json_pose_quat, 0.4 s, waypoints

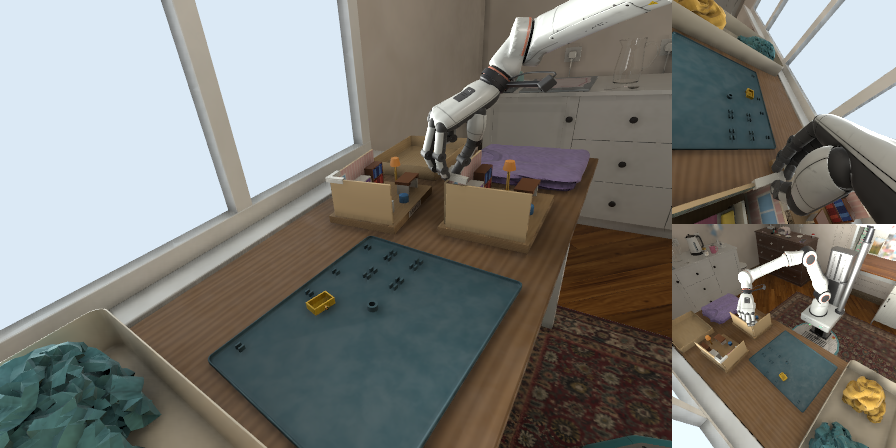R 647 -224 173, 14 -2 -99, 69 72 8, 9, tips 21 51 176, 34 81 178, 9 81 177, -14 60 80, -31 59 72. Base. Camera 337 532 486, 60 -65 -47, -78 -61 -14
{"arm": {"position": [0.647, -0.224, 0.173], "rotation": [0.070, 0.373, 0.925, 0.016], "gripper": 0.009, "thumb": [0.021, 0.051, 0.176], "index": [0.034, 0.081, 0.178], "middle": [0.009, 0.081, 0.177], "ring": [-0.014, 0.060, 0.080], "little": [-0.031, 0.059, 0.072]}, "base": [0.000, 0.000, 0.000]}

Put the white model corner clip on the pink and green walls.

{"arm": {"position": [0.647, -0.223, 0.171], "rotation": [0.068, 0.373, 0.925, 0.016], "gripper": 0.000, "thumb": [0.022, 0.061, 0.173], "index": [0.033, 0.075, 0.176], "middle": [0.009, 0.076, 0.175], "ring": [-0.015, 0.060, 0.080], "little": [-0.030, 0.059, 0.072]}}
